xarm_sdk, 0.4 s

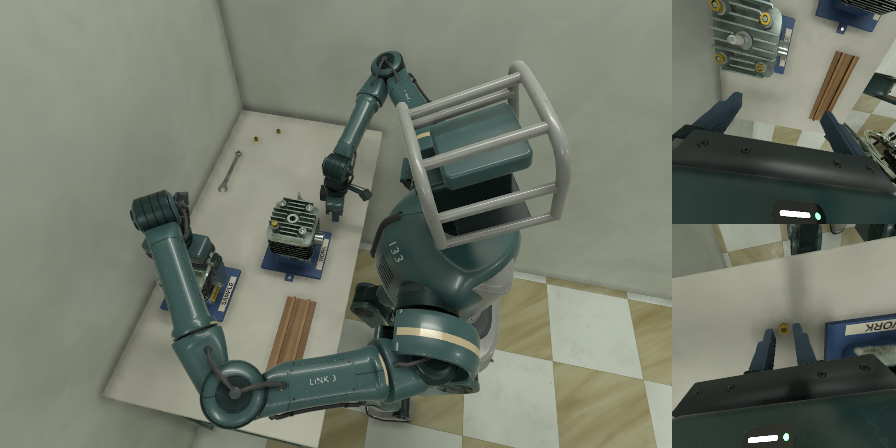R 288 -233 28, 0 -1 -100, -7 100 -1, 25. L 510 132 277, 1 0 -100, -100 1 -1, 110. Base. Camera 164 432 1016, 10 -53 -84, -98 -20 1
right.set_servo_cartesian([287.8, -233.3, 27.7, -179.4, -0.2, -176.0])
right.set_gripper_position(195)
left.set_servo_cartesian([510.3, 131.9, 277.2, -179.7, -0.1, -90.7])
left.set_gripper_position(850)
base.move(0.0, 0.0, 0.0)

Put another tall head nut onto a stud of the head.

right.set_servo_cartesian([288.0, -233.2, 20.8, -179.4, -0.2, -175.8])
left.set_servo_cartesian([510.3, 132.1, 277.0, -179.7, -0.1, -90.7])
base.move(-0.1, -0.1, 0.0)
